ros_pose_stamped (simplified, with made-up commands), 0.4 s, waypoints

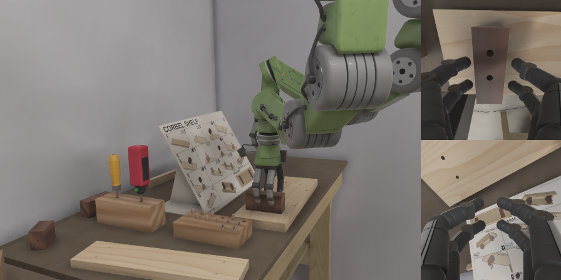R 573 -286 162, 14 -2 -99, 18 98 0, 16, tips 18 -16 147, 18 16 147, -18 16 147, -18 -16 147. L 437 -105 65, 1 1 -100, 29 -96 -1, 54, tips 18 35 147, 18 -35 146, -18 -35 146, -18 34 146. Base. Camera -170 782 420, 67 -72 -17, -74 -68 -4
right_pose: {position: {x: 0.5728, y: -0.2865, z: 0.1620}, orientation: {x: 0.090, y: 0.994, z: -0.004, w: 0.068}}
right_gripper: {position: 0.0163}
right_thumb: {thumb_x: 0.0181, thumb_y: -0.0161, thumb_z: 0.1466}
right_index: {index_x: 0.0184, index_y: 0.0162, index_z: 0.1466}
right_middle: {middle_x: -0.0184, middle_y: 0.0161, middle_z: 0.1465}
right_ring: {ring_x: -0.0184, ring_y: -0.0160, ring_z: 0.1465}
left_pose: {position: {x: 0.4368, y: -0.1051, z: 0.0652}, orientation: {x: -0.989, y: -0.145, z: -0.004, w: 0.004}}
left_gripper: {position: 0.0538}
left_thumb: {thumb_x: 0.0183, thumb_y: 0.0349, thumb_z: 0.1465}
left_index: {index_x: 0.0184, index_y: -0.0349, index_z: 0.1463}
left_middle: {middle_x: -0.0184, middle_y: -0.0346, middle_z: 0.1464}
left_ring: {ring_x: -0.0184, ring_y: 0.0343, ring_z: 0.1462}
base: {forward: 0.0000, left: 0.0000, turn_left: 0.000}

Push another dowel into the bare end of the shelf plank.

right_pose: {position: {x: 0.5719, y: -0.2765, z: 0.1609}, orientation: {x: 0.091, y: 0.993, z: -0.006, w: 0.070}}
right_thumb: {thumb_x: 0.0181, thumb_y: -0.0162, thumb_z: 0.1465}
right_index: {index_x: 0.0184, index_y: 0.0161, index_z: 0.1466}
right_middle: {middle_x: -0.0184, middle_y: 0.0161, middle_z: 0.1464}
right_ring: {ring_x: -0.0184, ring_y: -0.0161, ring_z: 0.1464}
left_pose: {position: {x: 0.4373, y: -0.0928, z: 0.1001}, orientation: {x: -0.989, y: -0.150, z: 0.001, w: 0.000}}
left_gripper: {position: 0.0577}
left_thumb: {thumb_x: 0.0183, thumb_y: 0.0369, thumb_z: 0.1465}
left_index: {index_x: 0.0184, index_y: -0.0369, index_z: 0.1463}
left_middle: {middle_x: -0.0184, middle_y: -0.0366, middle_z: 0.1464}
left_ring: {ring_x: -0.0184, ring_y: 0.0373, ring_z: 0.1462}
base: {forward: -0.0003, left: 0.0001, turn_left: 0.000}
